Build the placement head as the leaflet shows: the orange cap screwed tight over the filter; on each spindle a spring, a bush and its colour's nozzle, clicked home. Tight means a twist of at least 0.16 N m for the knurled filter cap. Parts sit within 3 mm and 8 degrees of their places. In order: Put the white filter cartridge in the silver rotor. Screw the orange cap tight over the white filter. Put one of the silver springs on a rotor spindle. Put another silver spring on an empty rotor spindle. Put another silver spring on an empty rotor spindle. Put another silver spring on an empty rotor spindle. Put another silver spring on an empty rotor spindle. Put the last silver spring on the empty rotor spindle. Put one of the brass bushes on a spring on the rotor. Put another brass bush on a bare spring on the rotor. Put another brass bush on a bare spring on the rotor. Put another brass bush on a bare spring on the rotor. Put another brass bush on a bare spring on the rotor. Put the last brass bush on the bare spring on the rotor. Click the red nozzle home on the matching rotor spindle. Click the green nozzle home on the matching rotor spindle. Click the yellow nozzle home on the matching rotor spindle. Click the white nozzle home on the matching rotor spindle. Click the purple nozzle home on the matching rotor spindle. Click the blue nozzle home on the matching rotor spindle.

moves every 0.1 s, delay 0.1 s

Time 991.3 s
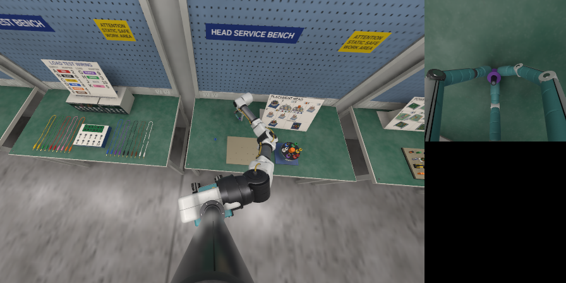C569 R562792418500600501498499600012t500487699i509505699m488507699e582704328

R500488498
R502476496
R509463488
R518457477e539485485
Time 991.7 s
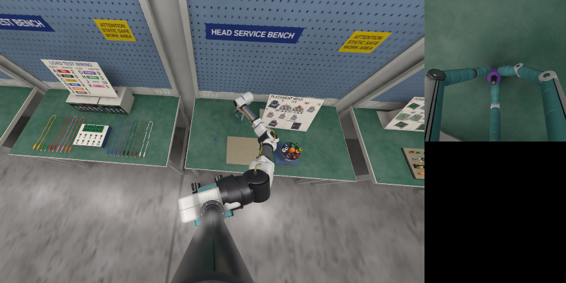C569 R563786417500600501498499600012t500487699i509505699m488507699e586703326

R528457465
R536460456
R541466450
R544470447
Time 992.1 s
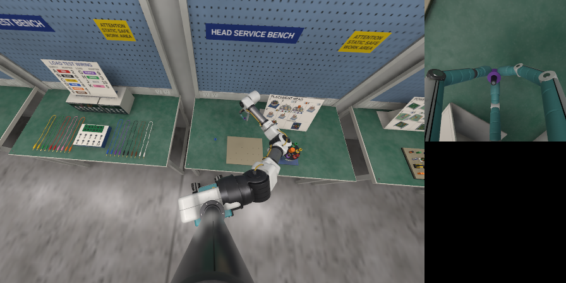C569 R571775407500600502498498600012t500487699i509505699m488507699e599699320

R546474446
R547477446
R547479445
R546480445
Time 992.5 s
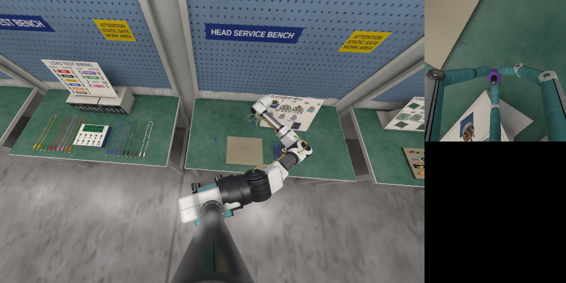C569 R586767390500600502498498600012t500487699i509505699m488507699e617688305

R546480445500499501500
R545480445
R545479445e516385473
R545479445
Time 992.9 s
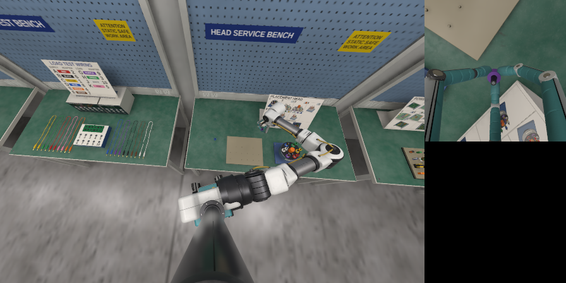C569 R602761371500600502497498600012t500487699i509505699m488507699e632652289

R546479446
R548479445
R548480444500500500500
R548481444
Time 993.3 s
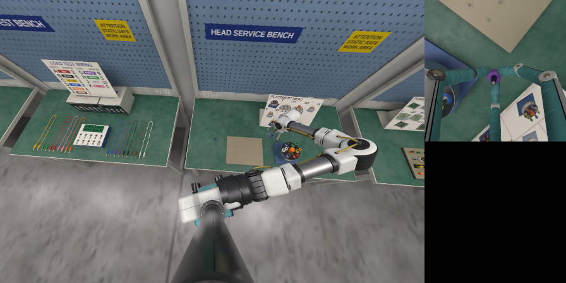C569 R616755356499600502497498600012t500487699i509505699m488507699e631628284

R548483444
R547485444
R547489445500500500500i491496497m510493496
R546495446
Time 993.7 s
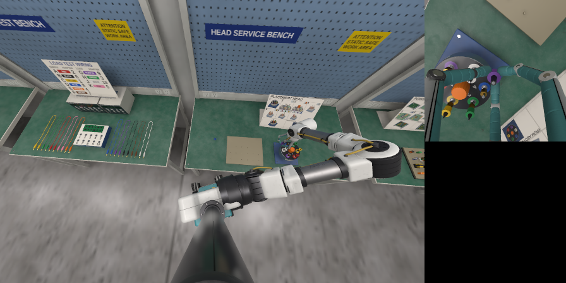C569 R631750339499600503497497600012t500487699i509505699m488507699e626610275

R540506452
R533515460
R521522474t500504499i495498499m508495497
R511523486
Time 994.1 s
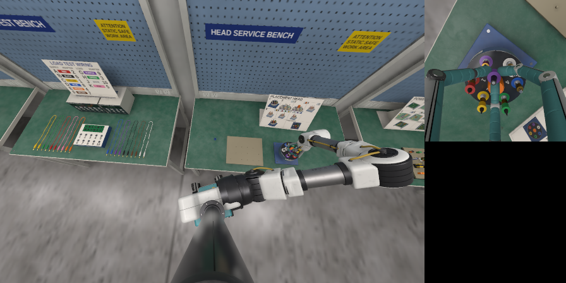C569 R644752324499600503497497600012t500487699i509505699m488507699e625606268

R503516494
R500508498i494497498
hold
hold
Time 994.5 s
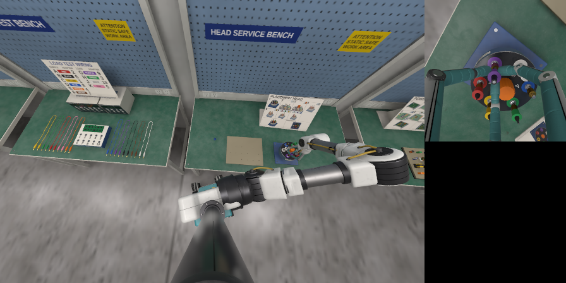C569 R646758322499600502497498600013t500487699i509505700m488507699e626609269

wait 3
R498499500
R497499500
hold
R498499500
hold
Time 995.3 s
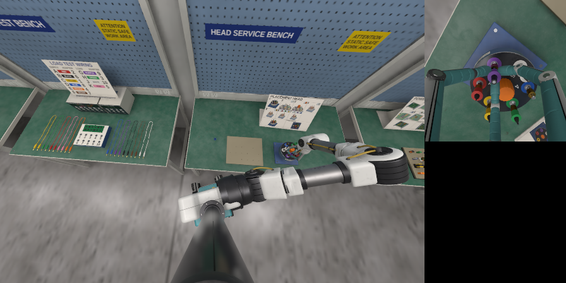C569 R646758322499600502497498600013t500487699i510505700m488507699e626609269

hold
R499501500
R499502500
R499503500
R500503500
